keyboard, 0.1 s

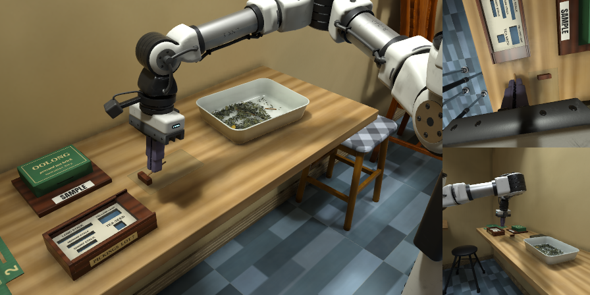R -137 491 657, -11 99 -12, -72 0 69, 3. Base. Camera 1375, 0 57 82, 100 1 0

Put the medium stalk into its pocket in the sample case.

> a20 s21 i1 z2
